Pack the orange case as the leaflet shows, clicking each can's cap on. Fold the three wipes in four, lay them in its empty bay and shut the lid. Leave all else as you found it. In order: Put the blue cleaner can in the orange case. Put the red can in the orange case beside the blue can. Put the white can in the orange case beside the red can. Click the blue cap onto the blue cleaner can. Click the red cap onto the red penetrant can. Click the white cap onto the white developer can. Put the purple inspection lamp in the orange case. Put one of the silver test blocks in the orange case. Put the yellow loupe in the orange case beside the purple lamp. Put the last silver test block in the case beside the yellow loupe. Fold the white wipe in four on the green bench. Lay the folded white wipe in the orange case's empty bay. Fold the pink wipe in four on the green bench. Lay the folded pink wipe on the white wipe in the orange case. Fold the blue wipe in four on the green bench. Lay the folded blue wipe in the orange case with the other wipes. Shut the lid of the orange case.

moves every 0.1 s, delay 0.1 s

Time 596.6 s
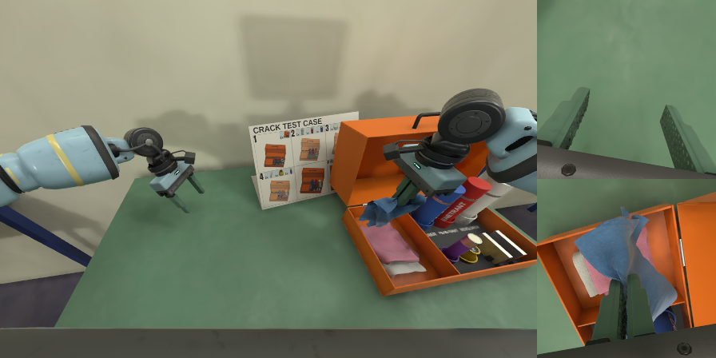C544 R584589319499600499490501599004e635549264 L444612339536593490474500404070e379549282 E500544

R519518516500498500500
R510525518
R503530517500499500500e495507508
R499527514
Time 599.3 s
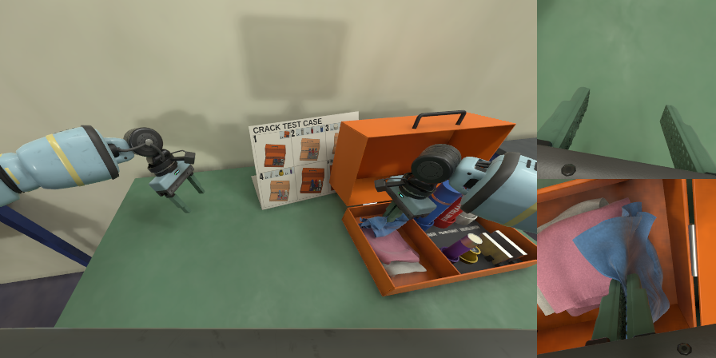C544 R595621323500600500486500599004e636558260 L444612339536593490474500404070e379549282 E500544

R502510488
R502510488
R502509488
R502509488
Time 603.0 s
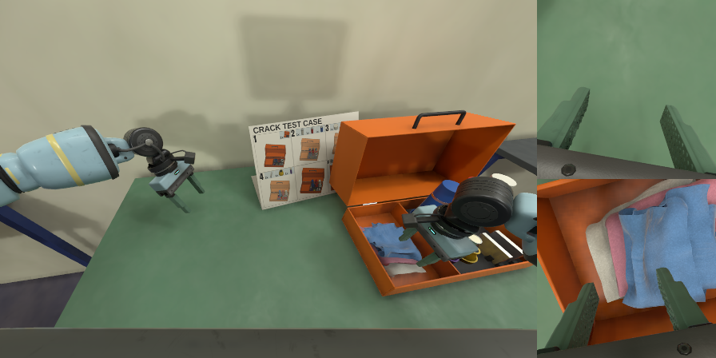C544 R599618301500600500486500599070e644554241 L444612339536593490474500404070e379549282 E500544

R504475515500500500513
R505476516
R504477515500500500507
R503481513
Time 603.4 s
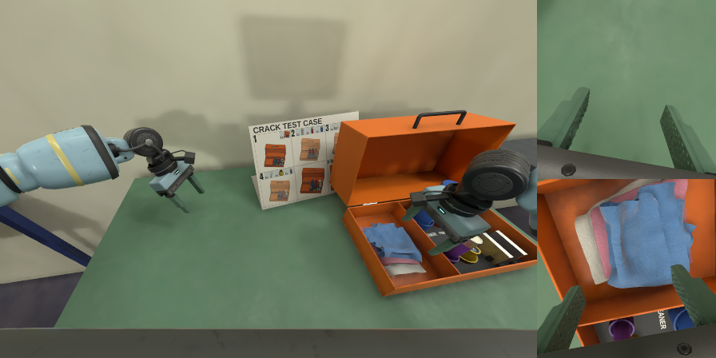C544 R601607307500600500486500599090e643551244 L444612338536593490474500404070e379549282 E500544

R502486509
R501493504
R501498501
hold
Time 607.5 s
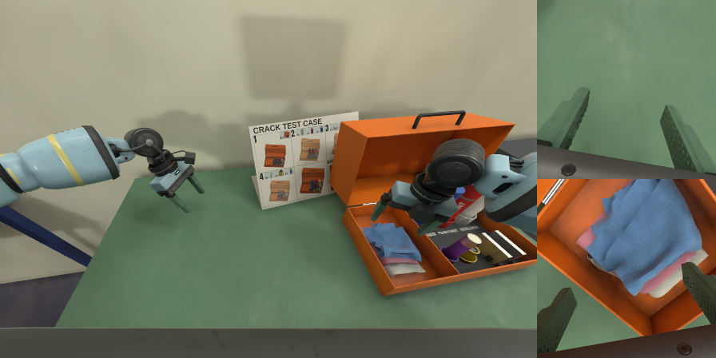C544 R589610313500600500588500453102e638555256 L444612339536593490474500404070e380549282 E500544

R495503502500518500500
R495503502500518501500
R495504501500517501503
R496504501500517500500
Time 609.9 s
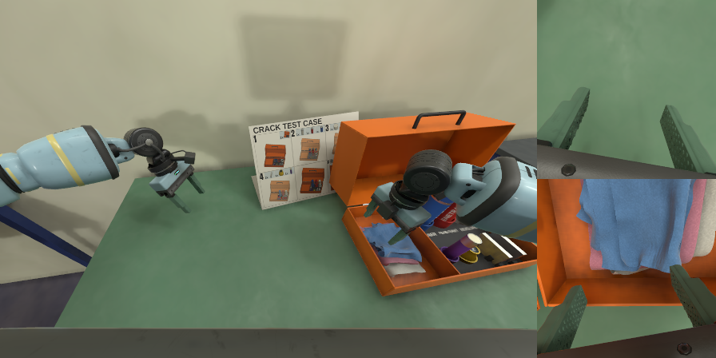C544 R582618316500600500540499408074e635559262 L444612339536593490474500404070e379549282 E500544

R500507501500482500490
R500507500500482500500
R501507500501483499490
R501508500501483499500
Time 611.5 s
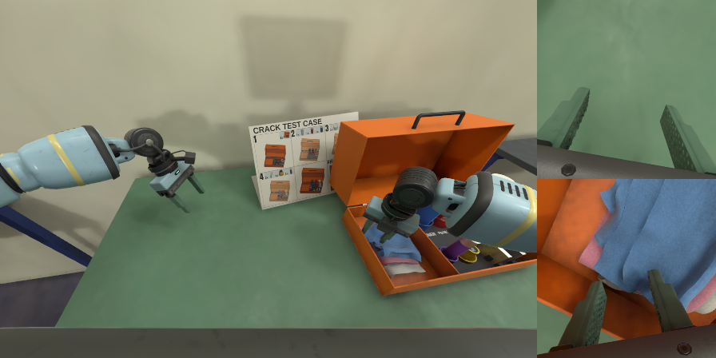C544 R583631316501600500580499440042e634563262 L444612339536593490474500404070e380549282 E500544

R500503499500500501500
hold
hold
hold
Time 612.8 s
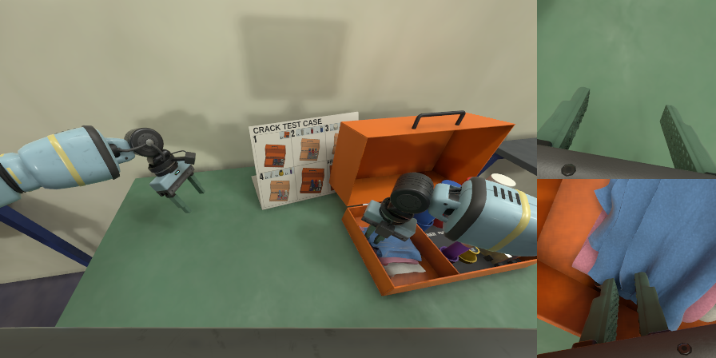C544 R583633315500600500580500440018e634563262 L444612339536593490474500404070e380549282 E500544

hold
hold
hold
R500500500500500500495
R500500500500500500495
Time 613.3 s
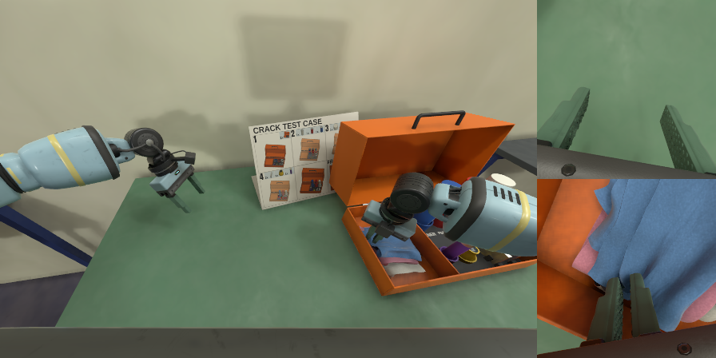C544 R583633315501600500580499440002e634563262 L444612339536593490474500404070e380549282 E500544

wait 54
R499497501
R499495502
R499494503500500501500
R499495502
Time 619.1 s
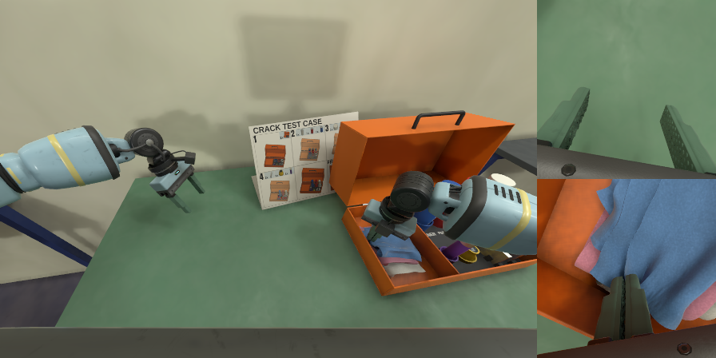C544 R583632316501600500580499440002e634563262 L444612339536593490474500404070e380549282 E500544

R500496501
hold
hold
hold
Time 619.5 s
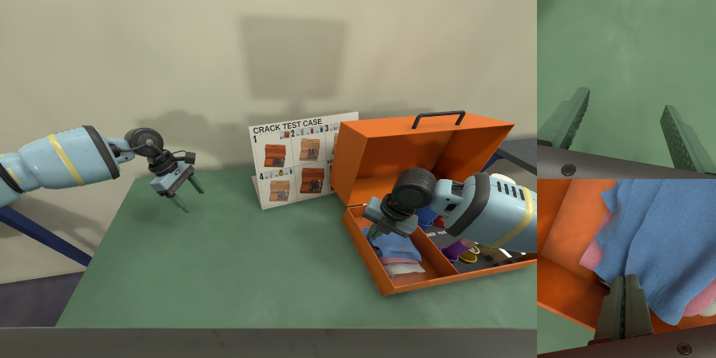C544 R583630316500600500580500440002e634563262 L444612339536593490474500404070e380549282 E500544

hold
R500500502
R500500504
R500499506
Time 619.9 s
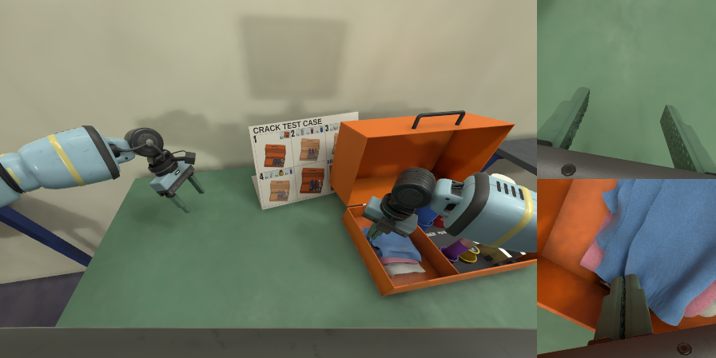C544 R583630317500600500580500440002e634563263 L444612339536593490474500404070e380549282 E500544

R500499507501500500500
R500499508
R500500508
R500501508500499499500
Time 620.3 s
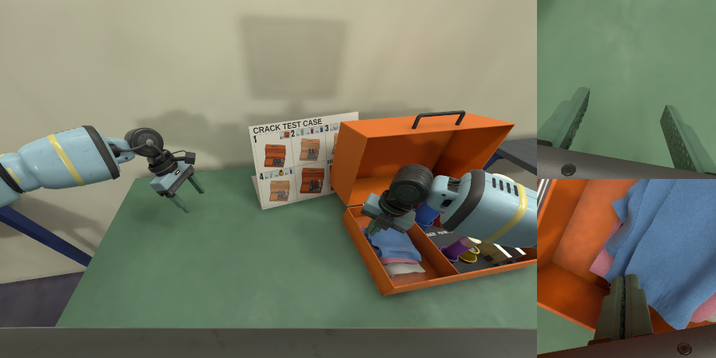C544 R583630320500600501580501440002e633563264 L444612339536593490474500404070e380549282 E500544

R500502507
R500502507500500500500
R501503507
R501502506
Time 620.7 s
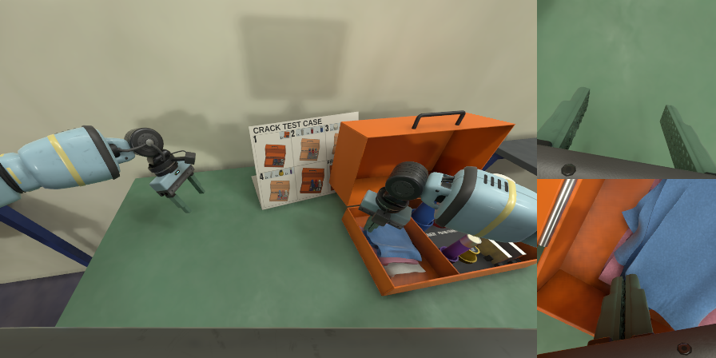C544 R583631323500600500580500440002e631564266 L444612339536593490474500404070e380549282 E500544

R500502504
R500501502
R500500501
hold
hold
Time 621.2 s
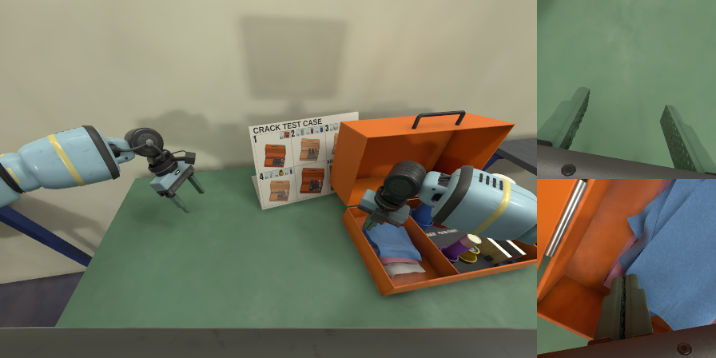C544 R583631325500600500580500440002e631564267 L444612339536593490474500404070e380549282 E500544

hold
R501501500501500501500
R501502501502500503500
R502503501503500505500
R503504501504500506500
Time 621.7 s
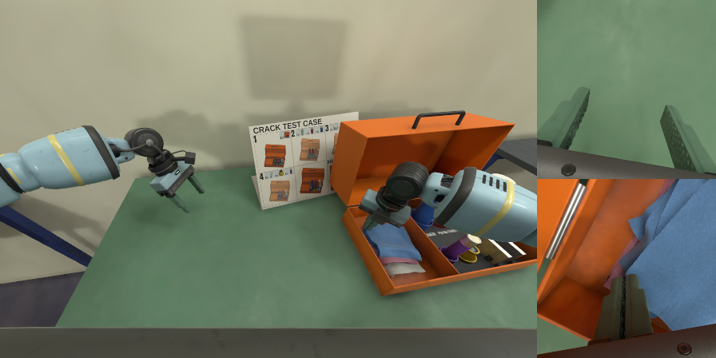C544 R583632325497600503580504440002e631564266 L444612339536593490474500404070e380549282 E500544

R504504501504500506500
R503503502504500506500
R503502502504500505500
R502502501503500504500
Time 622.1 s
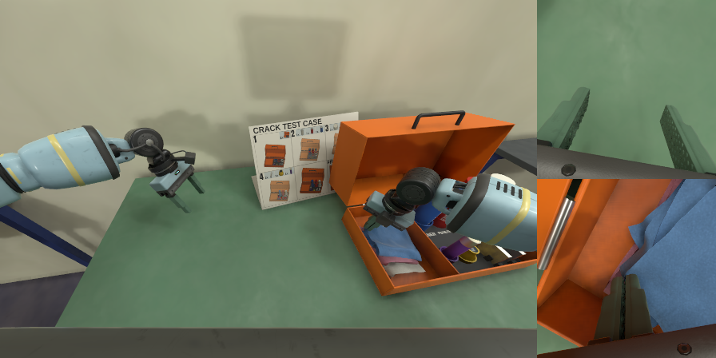C544 R585633326488599509579515441002e635564260 L444612339536593490474500404070e380549282 E500544

hold
hold
hold
R498501502499500500508
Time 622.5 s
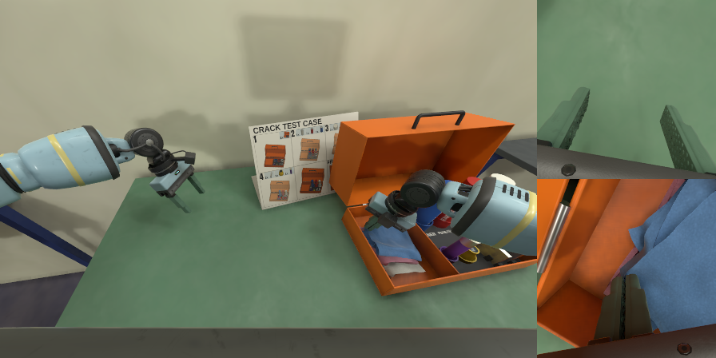C544 R585633326486598511579517441002e635564259 L444612339536593490474500404070e380549282 E500544

R496501503499500500514
R496500503
R496500503500501500508
R496500503
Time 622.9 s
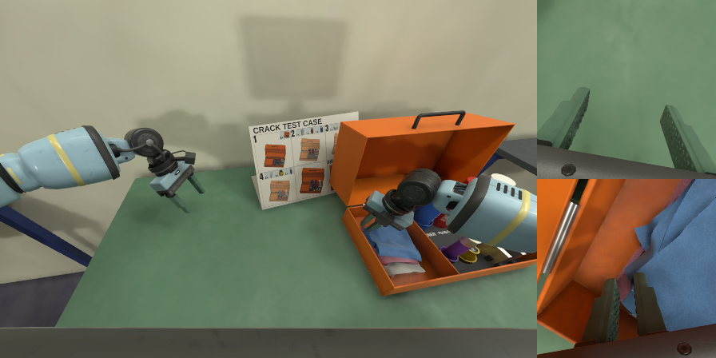C544 R584634327486599510579517441022e634565260 L444612339536593490474500404070e380549282 E500544

R496500503
R496499503
R496498503
R497496502
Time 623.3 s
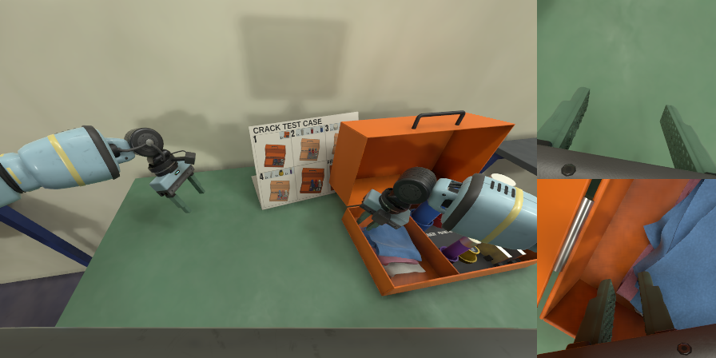C544 R582634328486599510579517440024e633565262 L444612339536593490474500404070e380549282 E500544

R498493502
R500488500
R502485498501499500510
R504484496e506490495
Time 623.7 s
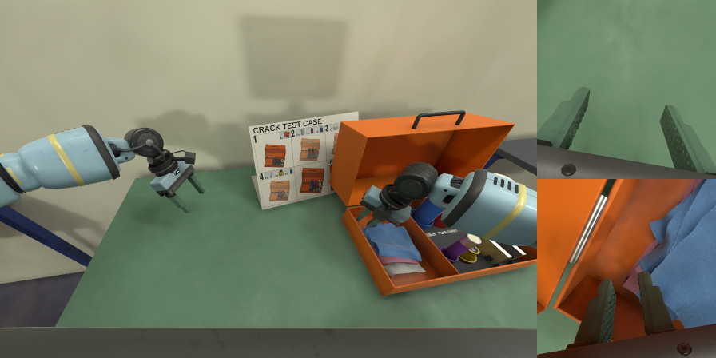C544 R582629328486598510579517441030e634564262 L444612339536593490474500404070e380549282 E500544

R506485494499500499520
R507486491497501496500
R507488489495500493518
R505492489493500491500
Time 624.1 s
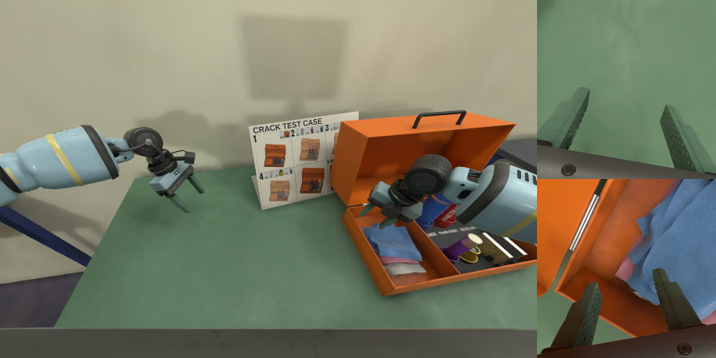C544 R584622324491599507579511440064e635560261 L444612339536593490474500404070e379549282 E500544

R504495491493500491500
R502498495496500494500
R501499499
hold
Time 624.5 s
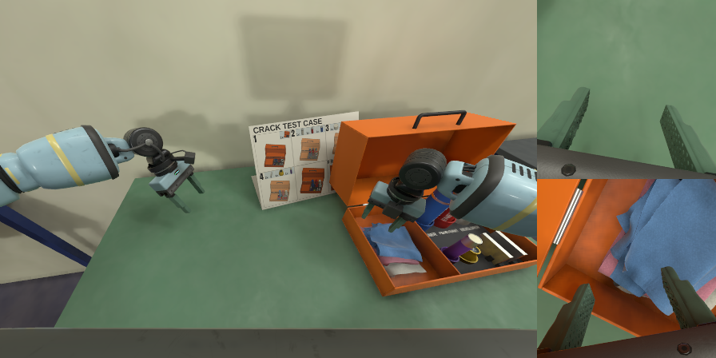C544 R585621322500600500580500440066e634559264 L444612338536593490474500404070e379549282 E500544

hold
R501501502500496500497
R502502504501492500490
R504502506503487499500
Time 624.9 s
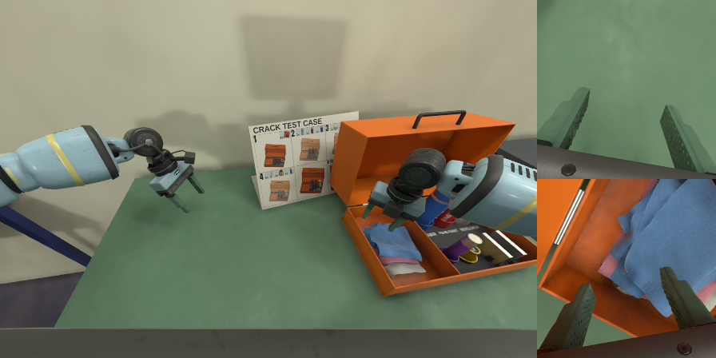C544 R586621323500600501583500444056e633560264 L444612338536593490474500404070e379549282 E500544

R506502507504484499493
R506503508504483499500
R506503509504482499493
R506502509504482500500
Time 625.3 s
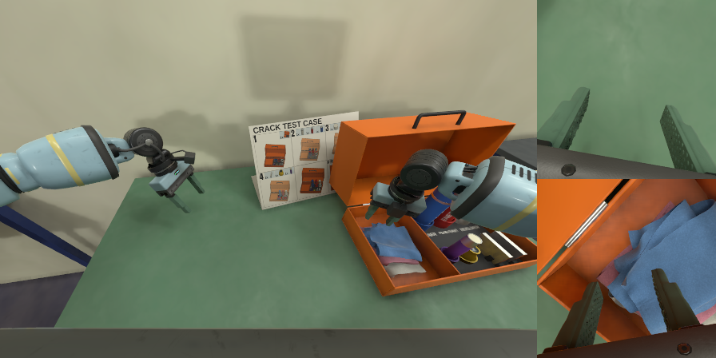C544 R589622326500600506595502467042e634560263 L444612338536593490474500404070e379549282 E500544

R506502509504482500494
R506504508504483499500
R505507508504483499500
R505514509505483499500
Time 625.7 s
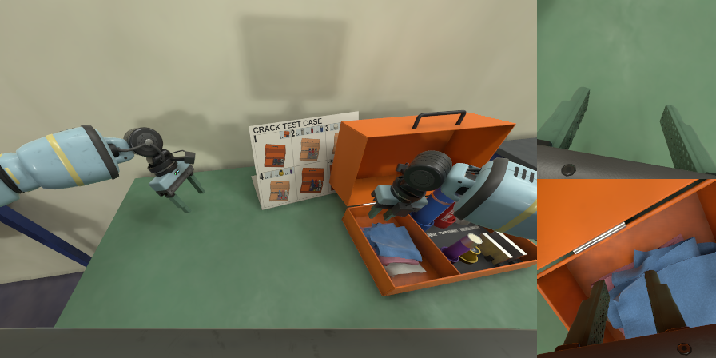C544 R591624330498599512600502494036e635560262 L444612339536593490474500404070e379549282 E500544

R504519508505484498496e500502499
R503518506504488498500
R502512505503491499500
R501507502501495500500
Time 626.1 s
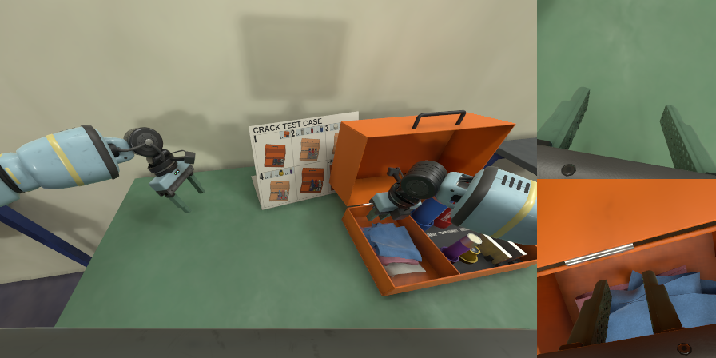C544 R593631333498599517599500513032e635562261 L444612339536593490474500404070e379549282 E500544

hold
hold
R500503500
R500505500500500500497
R500508500
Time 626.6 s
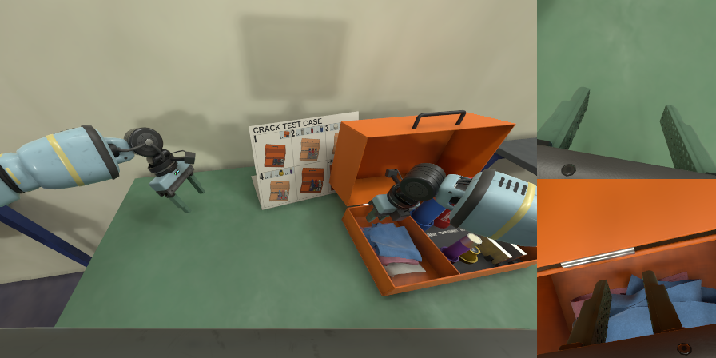C544 R593632333497599517599500515032e635562261 L444612339536593490474500404070e379549282 E500544

R500510500501501500496
R501511500
R500511499500500500500
R500509499
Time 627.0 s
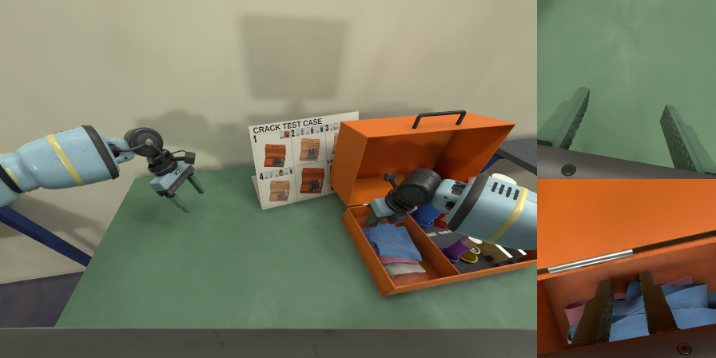C544 R593637333498598518599500514027e634564261 L444612339536593490474500404070e379549282 E500544

R500506500
hold
R500503500
hold
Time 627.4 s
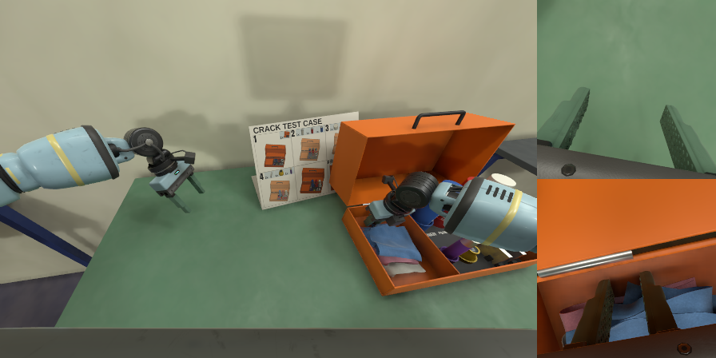C544 R593638333498598517599500514027e634564262 L444612339536593490474500404070e380549282 E500544

hold
R501505499500500500491
R501506499500500501483
hold
hold
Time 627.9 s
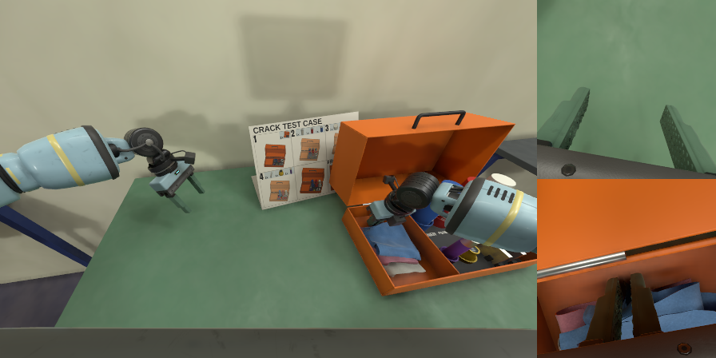C544 R594638333498598518599500514011e634564261 L444612339536593490474500404070e379549282 E500544

hold
R498506498499500501495
R498506498499500501495
hold
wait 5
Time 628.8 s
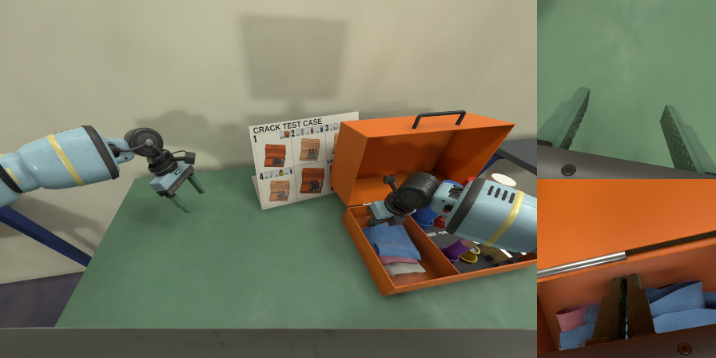C544 R594638333498598518599500514004e634564261 L444612339536593490474500404070e380549282 E500544

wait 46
R498505498
R498504499
R497503499
R497501499
R498499499
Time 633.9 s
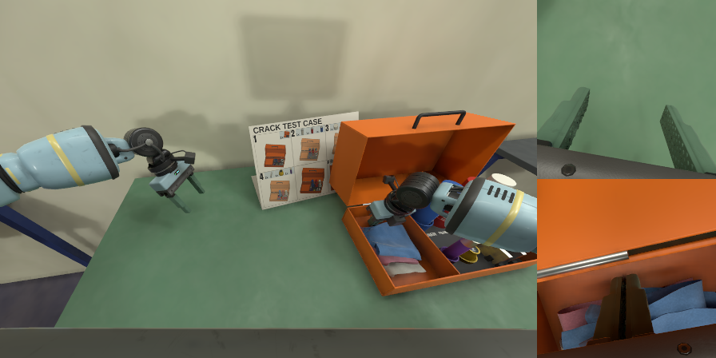C544 R594638333498598518599500514002e634564261 L444612339536593490474500404070e379549282 E500544

R498498500499500500495
R499497500
hold
R500499500
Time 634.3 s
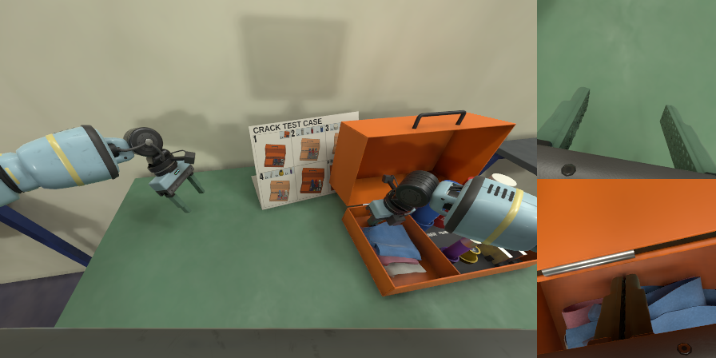C544 R593637332498599517599500514002e634564262 L444612339536593490474500404070e379549282 E500544

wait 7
R500501500
hold
hold
hold
R499500500
R498500499
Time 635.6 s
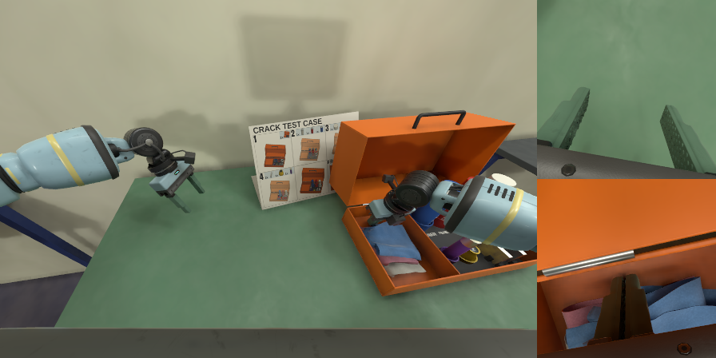C544 R593637332498599517599500514002e634564262 L444612339536593490474500404070e379549282 E500544

R496500499
R494500499
R493499499
R494499499501499500500
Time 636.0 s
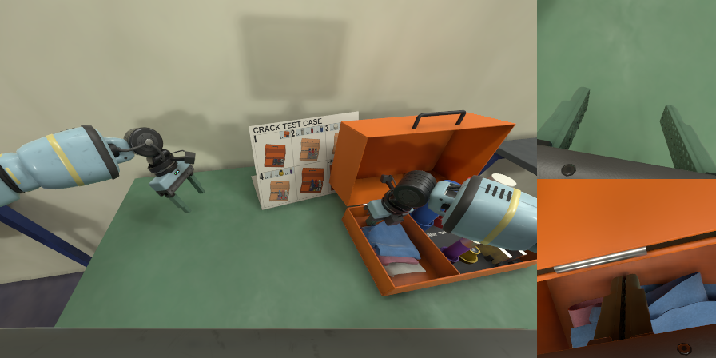C544 R590637332498599517599500514002e633564262 L444612339536593490474500404070e379549282 E500544

R494499499
R495500499
R495500499
R496500499
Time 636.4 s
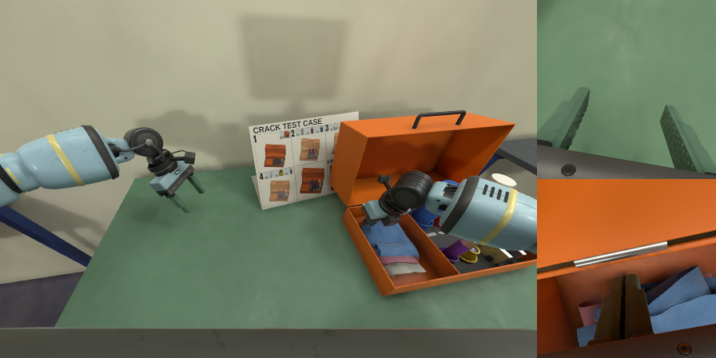C544 R588637332498598518599500515002e633565263 L444612339536593490474500404070e379549282 E500544

hold
R500500500
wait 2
R498500500499501501500
R496500499499501501510
